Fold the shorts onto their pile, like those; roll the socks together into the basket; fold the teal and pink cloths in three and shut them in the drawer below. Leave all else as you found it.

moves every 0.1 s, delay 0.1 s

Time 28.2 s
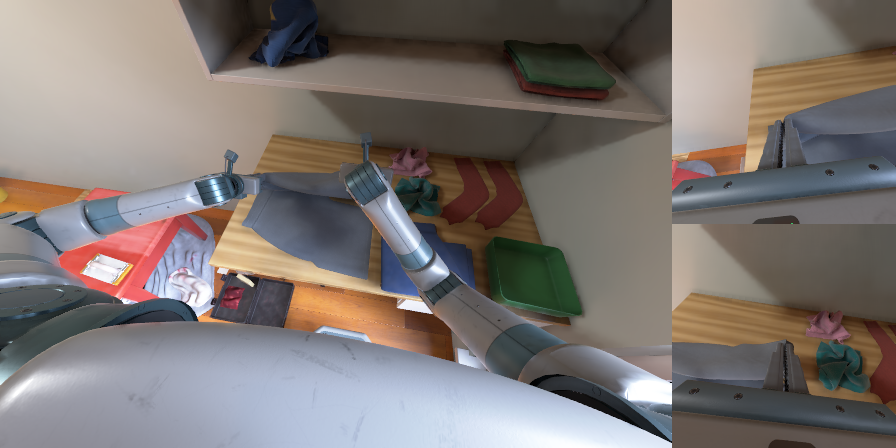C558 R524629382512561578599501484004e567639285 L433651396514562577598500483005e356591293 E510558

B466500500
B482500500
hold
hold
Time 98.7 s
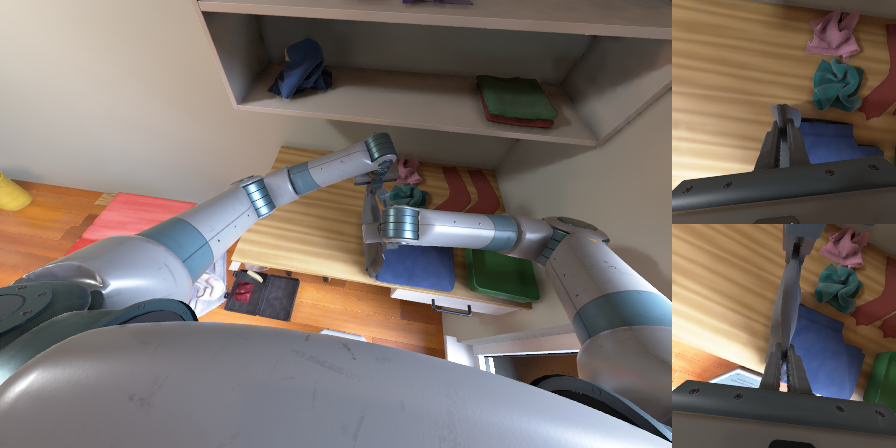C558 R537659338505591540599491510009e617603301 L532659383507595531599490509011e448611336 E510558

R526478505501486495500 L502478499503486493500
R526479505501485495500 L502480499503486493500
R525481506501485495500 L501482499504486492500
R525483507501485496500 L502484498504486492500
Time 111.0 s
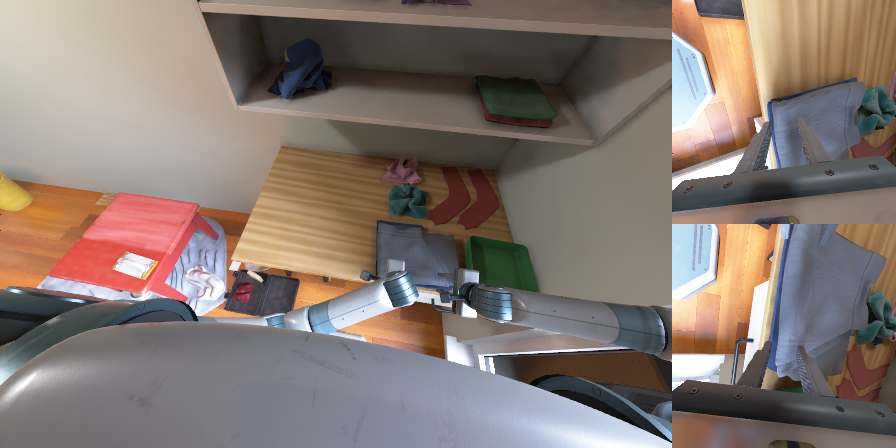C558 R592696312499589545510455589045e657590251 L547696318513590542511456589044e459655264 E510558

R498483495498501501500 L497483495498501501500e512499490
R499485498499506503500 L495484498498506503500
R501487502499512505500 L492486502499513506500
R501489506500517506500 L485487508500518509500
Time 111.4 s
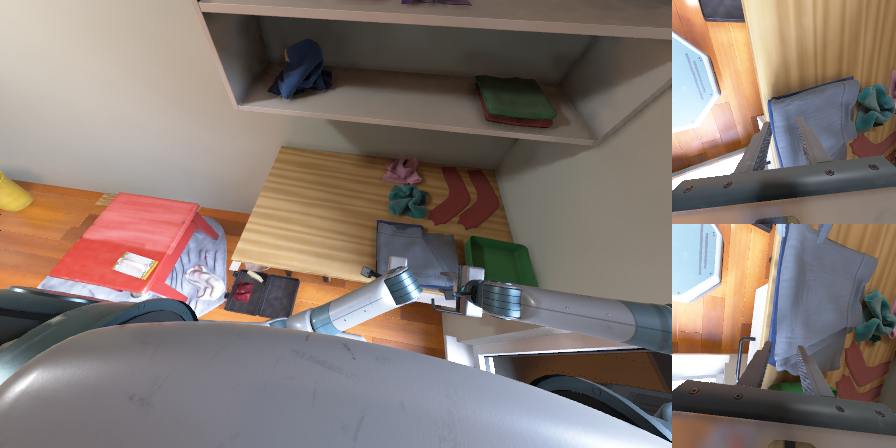C558 R592690311499590543517458589045e658586251 L546689317512591539518459589044e462655262 E510558

R502489510500519507500 L478488512501519509500
R503490513500519507500 L471489516501519509500e477497533
R505490516500519507500 L466489519501519509500
R506490519501518507500 L461489523501520509500
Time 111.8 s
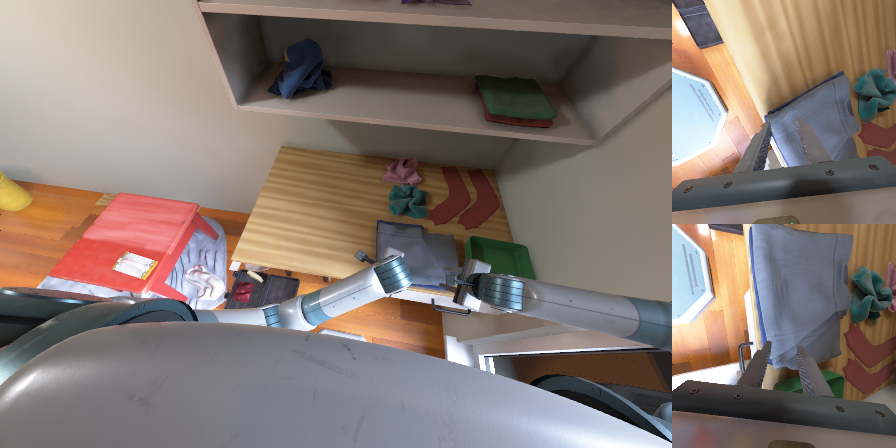C558 R593687314501591542538460584045e658586250 L539686321511592538540461583044e457654269 E510558

R506490521501518507500e499497507 L458489525501520509500
R506491522501519507500e499497509 L454490527501519509500e458489540
R507492523501519507500 L452490528501519509500e454484545
R507492524501519507500 L451491529500519510500e452482543
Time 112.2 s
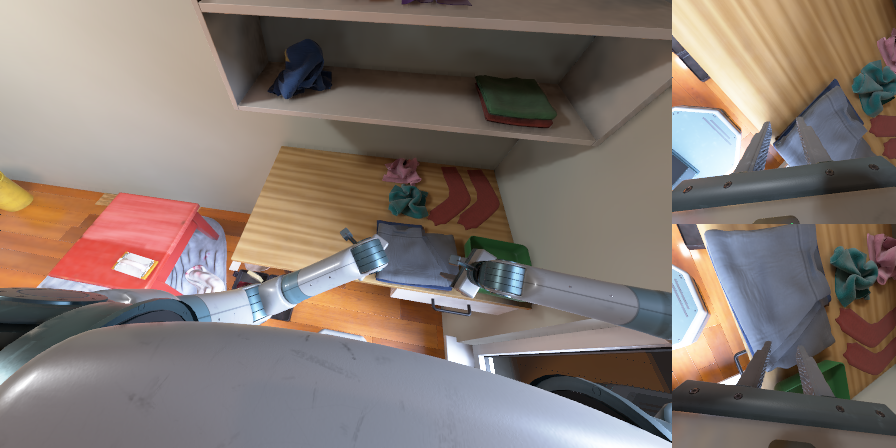C558 R596684322502590543559464573045e658586252 L524682330510593537562465570044e444652282 E510558

R507492523500518507500 L451491529500519510500e453480538
R507492522500518507500 L452491527500519509500e455479532
R507493521501519507500 L454492526500519509500e455478529
R507493520501519507500 L457492524501520509500
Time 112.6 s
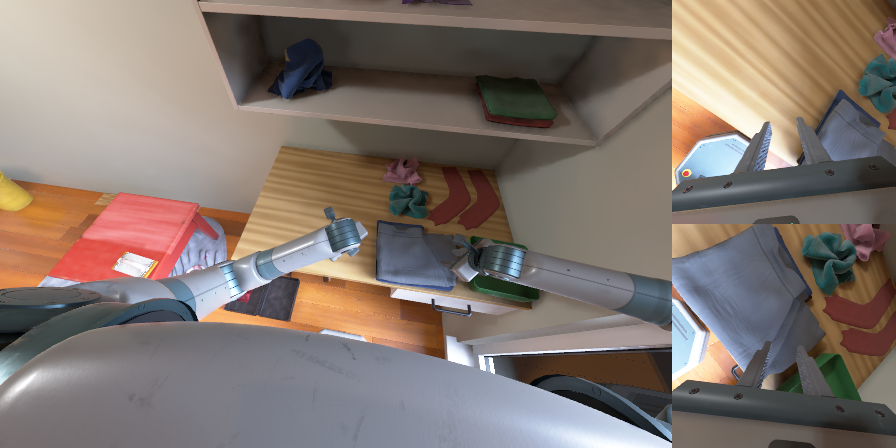C558 R599682330504591542576470557045e658585255 L508679340508593535580473553044e427645295 E510558

R506494518501519507500 L460493523501520509500
R505494516500518507500 L465494520501519509500
R504495513500517506500 L471494516500518509500
R502496508501512504500 L482495510500513506500
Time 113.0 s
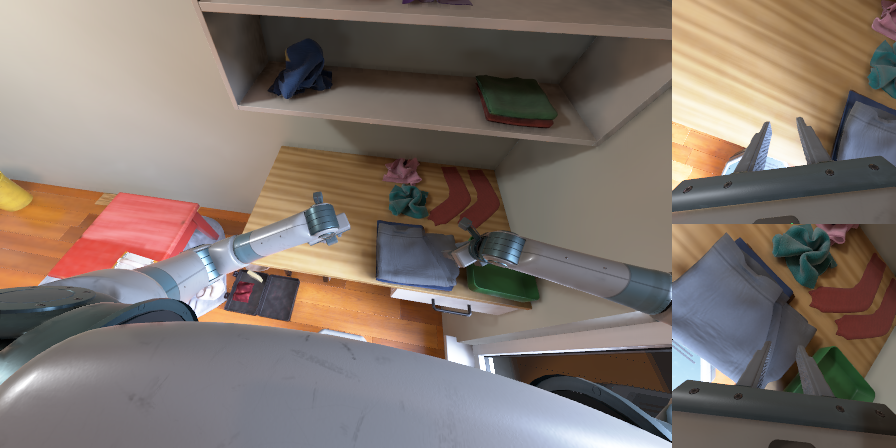C558 R601680336506591541589477538045e657586257 L495677348506594534593482532044e413638303 E510558

hold
hold
R499499499500500500500
R499499499
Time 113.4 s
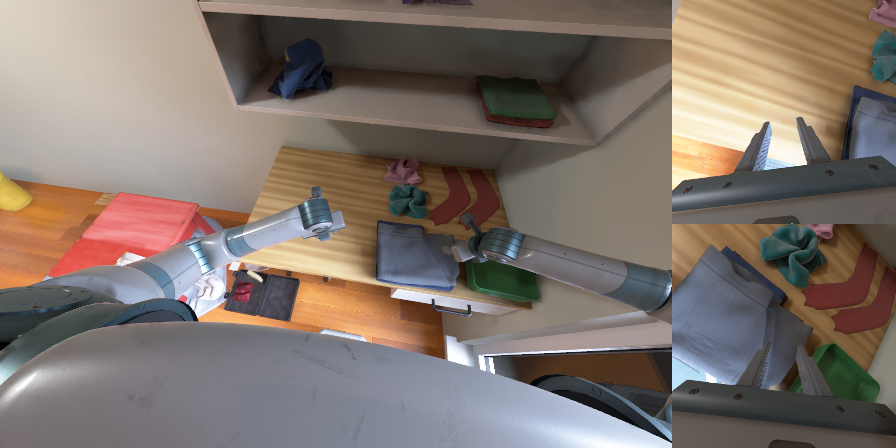C558 R602680338506591542593479531045e656587257 L492676349505594534596486524044e409634306 E510558

L499500499
hold
hold
R498498499 L498500499
R497498499 L498500499
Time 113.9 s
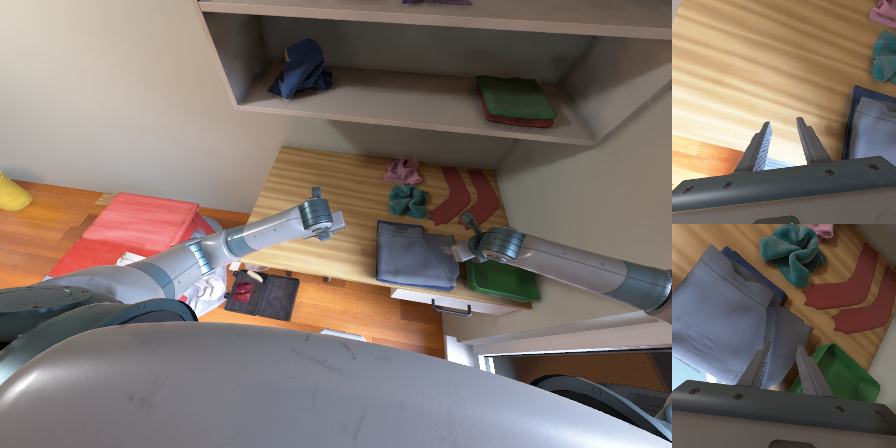C558 R602680338506591541593479531045e656587258 L492677349505594534596486524044e409634306 E510558

hold
L498500500
hold
hold
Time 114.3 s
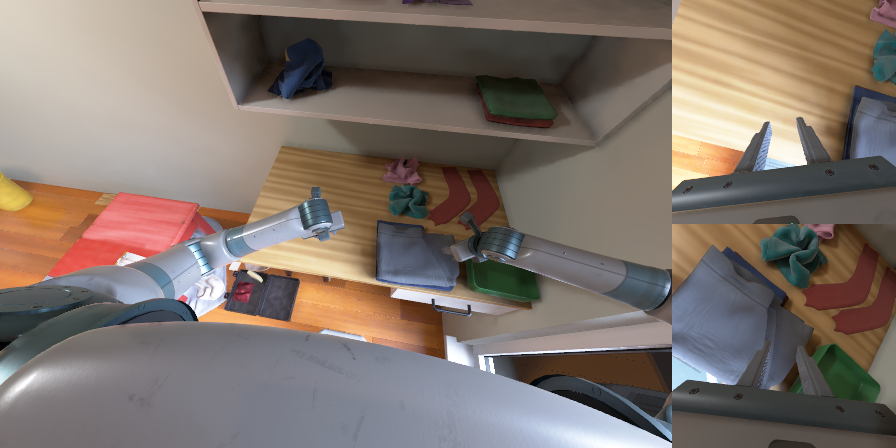C558 R601680338506591541593479531045e656587258 L491677350505594534596486524044e408634305 E510558

hold
R504501501497499500509
R510502503495497500500
R516503506493496500500
R519503508492495500500
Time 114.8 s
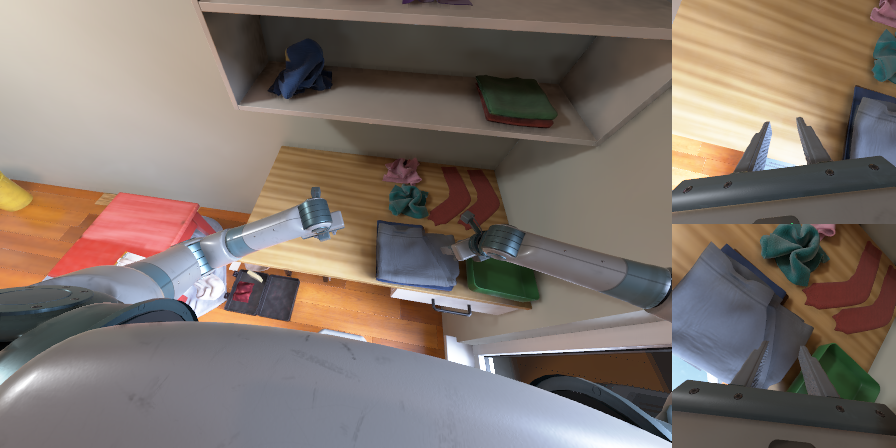C558 R603680339506592538592481533054e657586259 L491677350505594534596486524044e408634305 E510558

R521504509492495500500
R522504510492495500500
R524504510492495500500
R526504511492495500500
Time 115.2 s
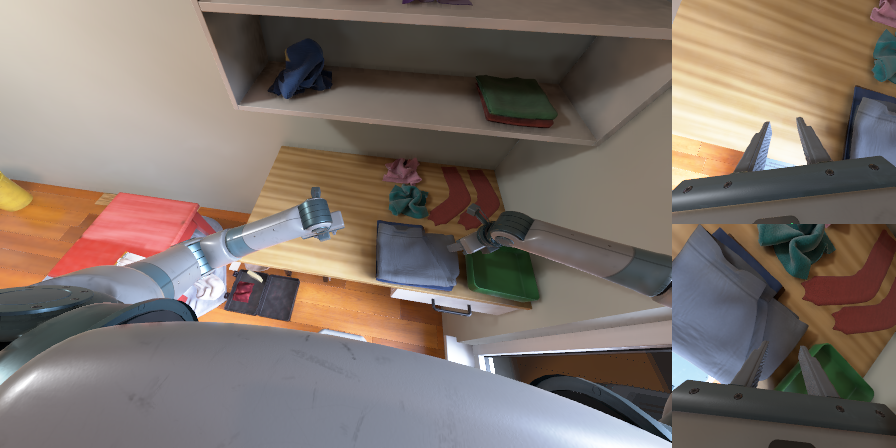C558 R610682342504595530590484540054e657583261 L491677350505594534596486524044e408634305 E510558

R528504512492495500500
R528505512492495500500
R528505512493495500500
R527505511493495500500e494497518
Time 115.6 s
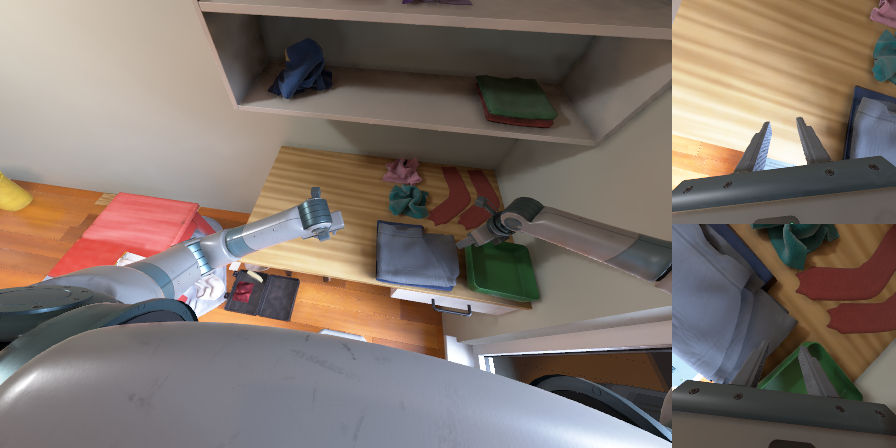C558 R620684346502598521588489547054e656581265 L491677350505594534596486524044e408634305 E510558

R526504511493495500500
R525503511492496500500
R523504509492496500500 L499499499
R521504508492496499500
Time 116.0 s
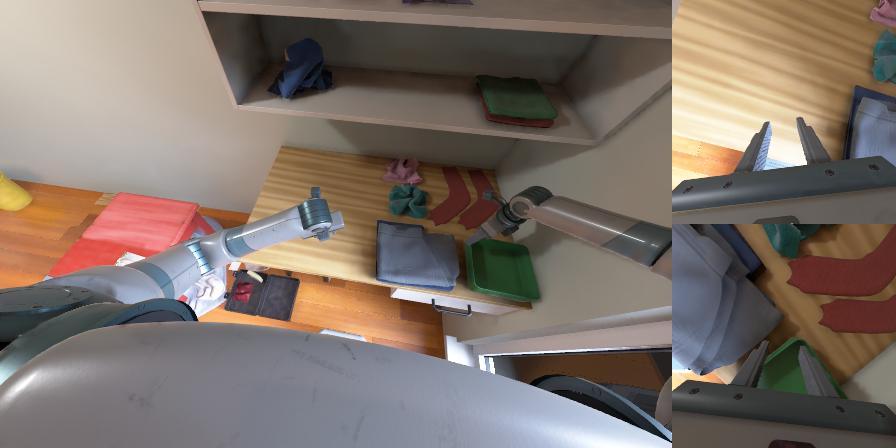C558 R629686350500599512585494553054e654580270 L491677349505594534596486524044e408634305 E510558

R519503507492495499500
R516502506493495499500
R510500503495497500500
hold
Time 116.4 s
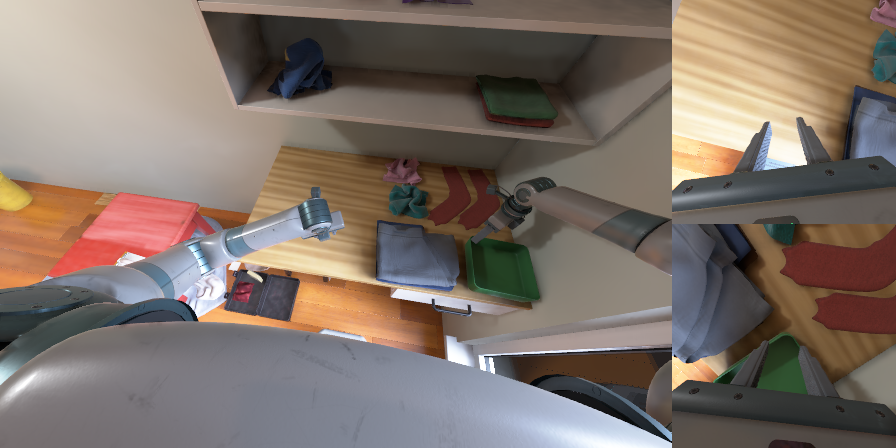C558 R637688353500600501581500559054e649582278 L491677349505594534596486524044e408634305 E510558

hold
hold
hold
R499499500
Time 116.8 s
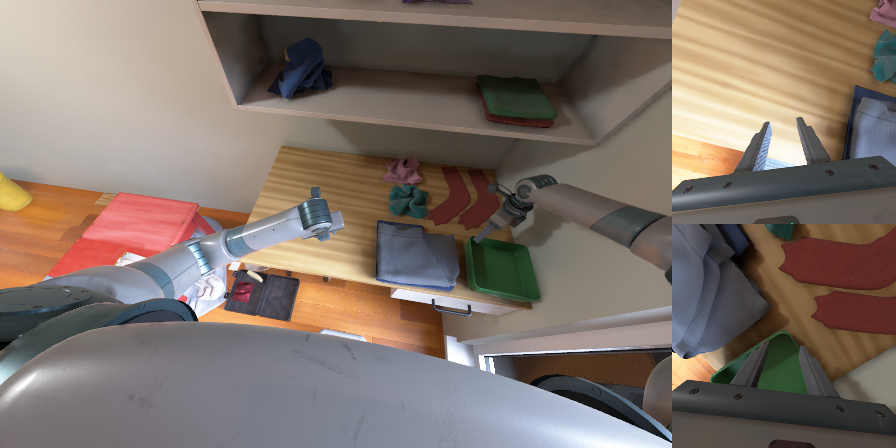C558 R638688353500600500581501559054e649582278 L491677349505594534596486524044e408634305 E510558

B503500500
B512500500
B525500500
B537500500
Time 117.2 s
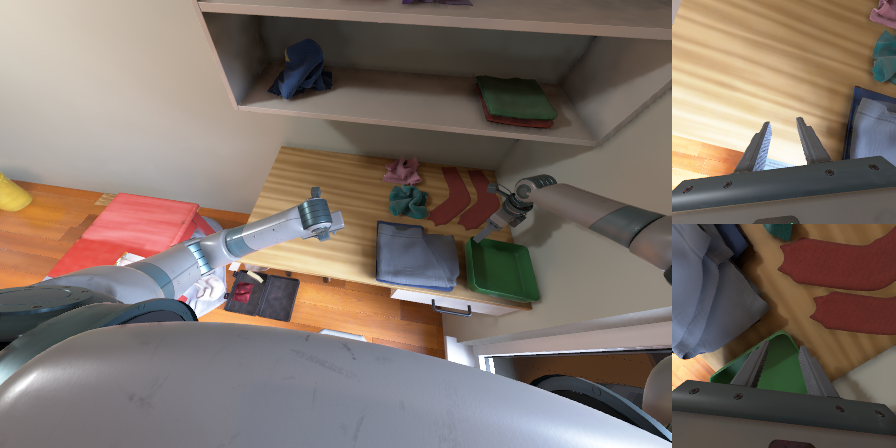C558 R638687354500600500581500559054e649582280 L491676350505594534596486524044e408634307 E510558

B544500500
B545500500
B541500500
B532500500
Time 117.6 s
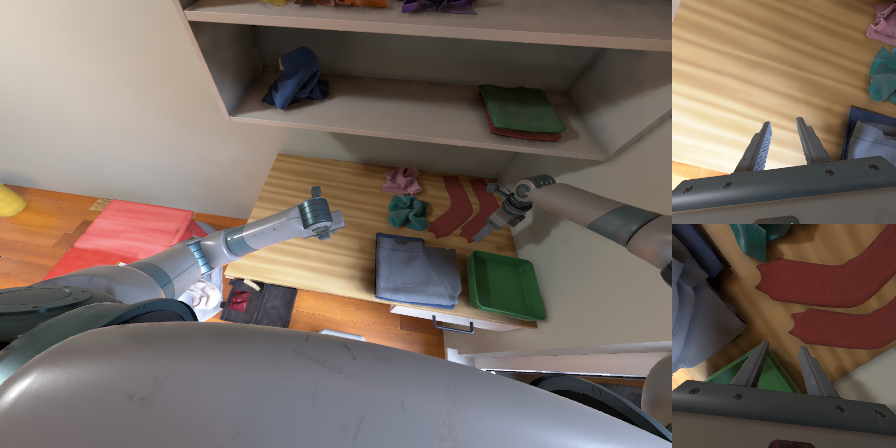C558 R637688354500600499581501559054e649582278 L491677350505594533596486524044e408634305 E510558

B520500500
hold
hold
hold
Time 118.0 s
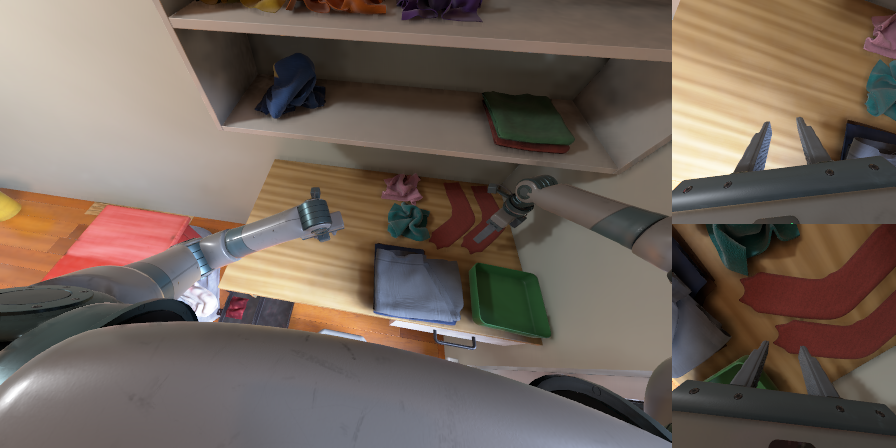C558 R637688352500600500581501559054e649581276 L491677348505594533596486524044e408634303 E510558

hold
hold
hold
R499499500
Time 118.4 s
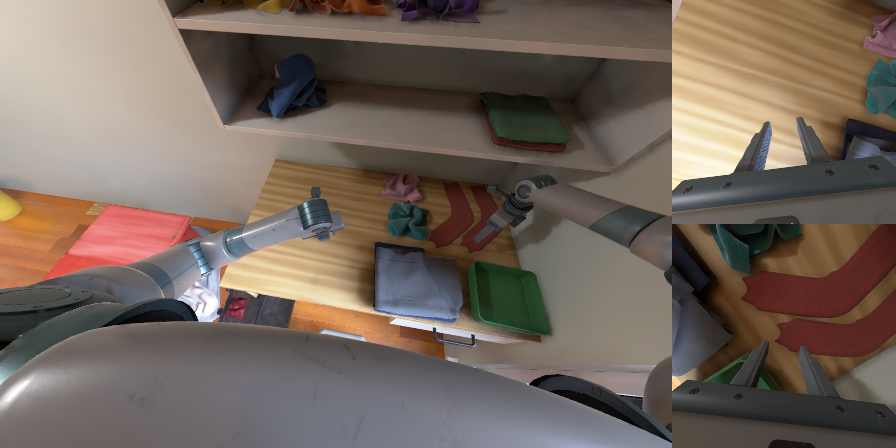C558 R638688354500600500581500559054e649582279 L491677350505594534596486524044e408634305 E510558

hold
hold
hold
hold
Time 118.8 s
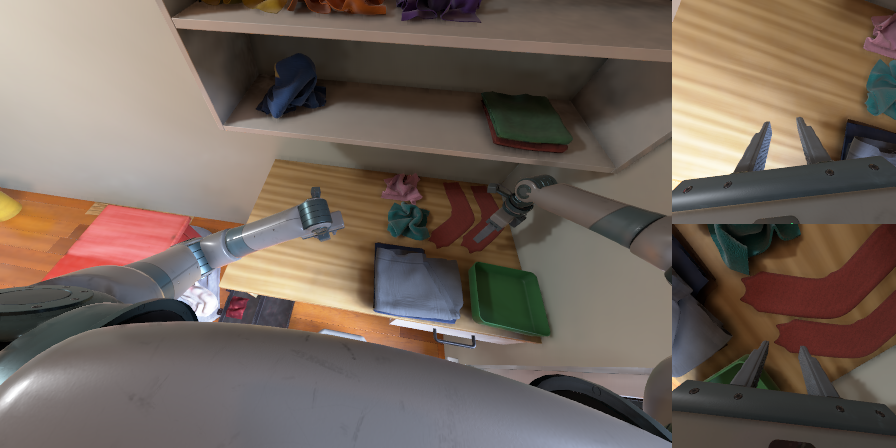C558 R638688354500600500581500559054e649582278 L491677349505594534596486524044e408634305 E510558

hold
R499504500
R499509499
R500515499501500499500
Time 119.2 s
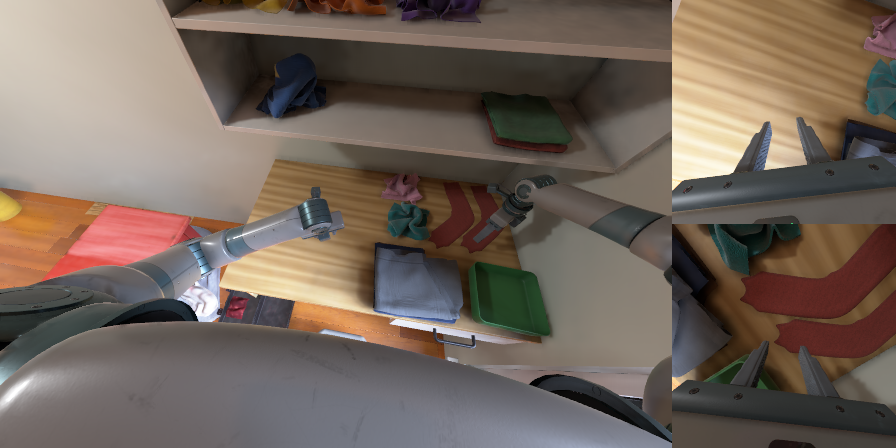C558 R638689354500600500581500559054e649582278 L491677349505594533596486524044e408634305 E510558

R500518499
R500521500
R500522500
R500523501501500499500
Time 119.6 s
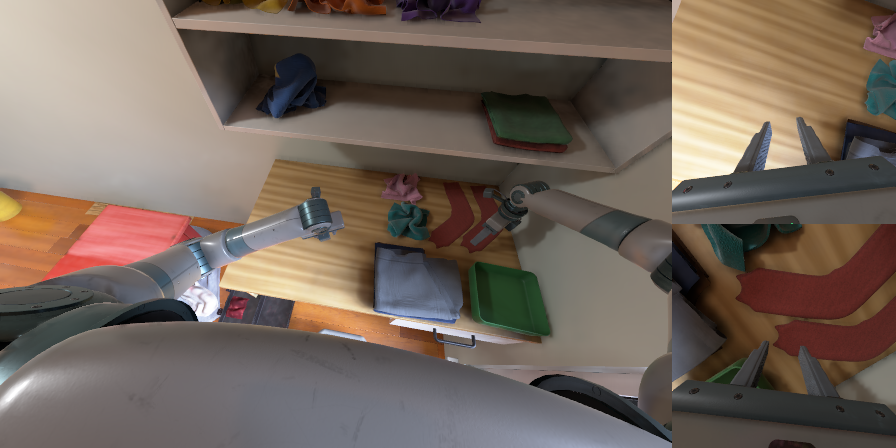C558 R638694354500600500581499559054e647585279 L491677349505594534596486524044e408634305 E510558

R500523500
R500522500
R500520500501500499500
R500518499
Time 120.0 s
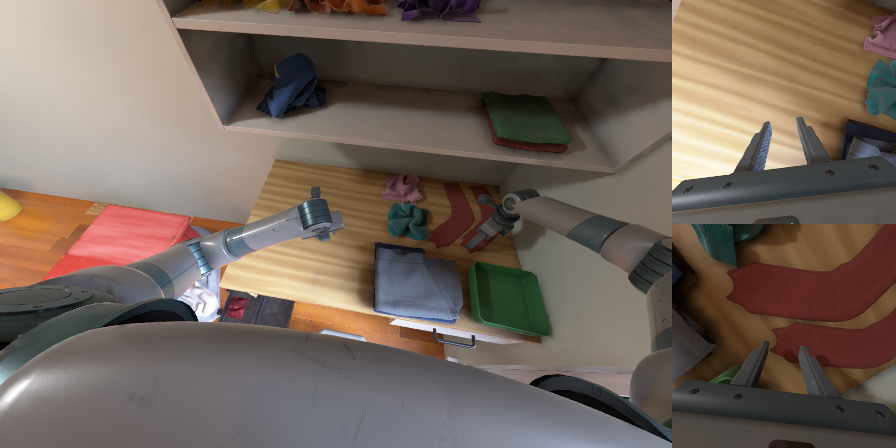C558 R638703354501600501581499559054e644590281 L491677349505594534596486524044e408634305 E510558

R499514500
R499509499500499499500
hold
hold
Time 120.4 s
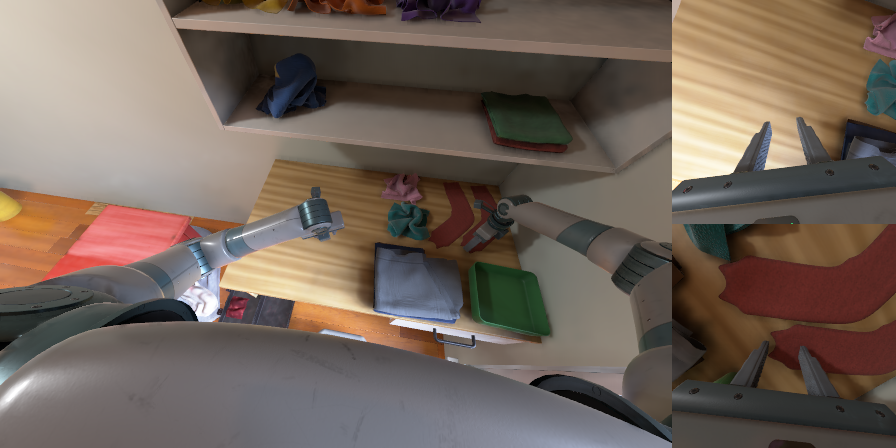C558 R638709354502600501581498559054e641594282 L491677349505594534596486524044e408634305 E510558

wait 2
R499499500
R499501500
R499502500
R499502499
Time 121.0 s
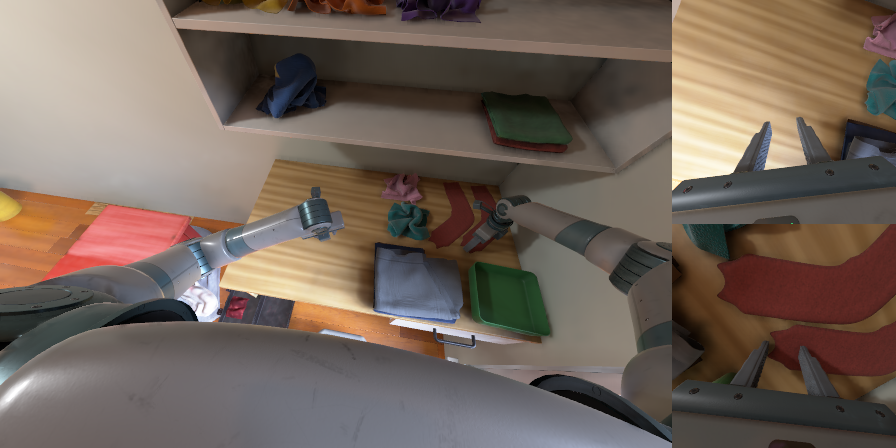C558 R639709354502600501580498559054e641594282 L491677349505594534596486524044e408634305 E510558

R499502499
R499502499
R499502499
R499501499
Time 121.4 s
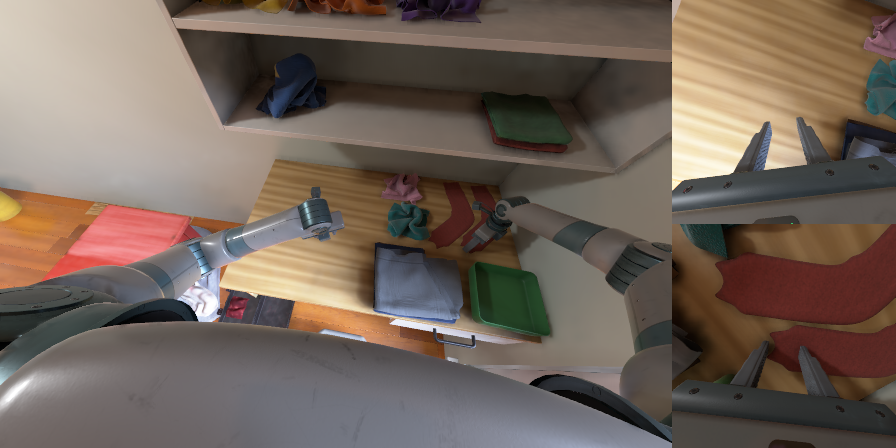C558 R639711354502600501580498559054e640595283 L491677349505594534596486524044e408634305 E510558

R499501499
hold
hold
R499501499500500500494
R500502499
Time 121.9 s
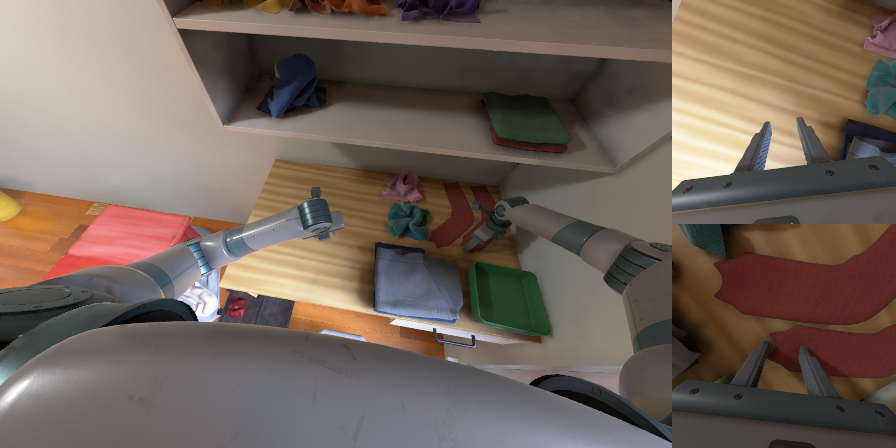C558 R639711355502600501580497559054e640596283 L491677349505594534596486524044e408634305 E510558

R501502500500500500490
R501501500
R501501500500500500494
R502501501
